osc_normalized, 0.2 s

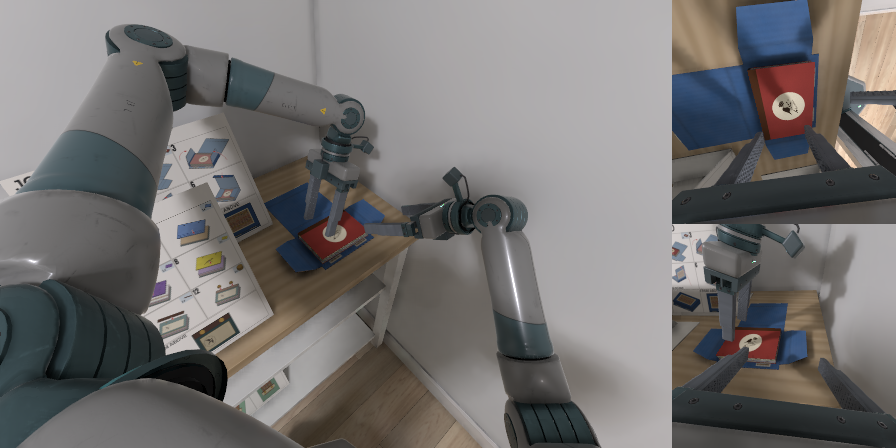R 625 208 75, 15 80 -58, 94 -30 -18, 128. L 531 350 66, -37 3 -93, -29 -95 9, 74. Base. Head 32 46. Camera 125 45 586, 59 37 -72, 53 -85 0

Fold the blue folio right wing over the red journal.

[0.041, 0.121, -0.038, 0.007, 0.014, 0.007, -1.00, 0.134, -0.004, -0.011, -0.126, -0.179, 0.020, 0.05, 0.000, 0.000, 0.000, 0.000, 0.000]
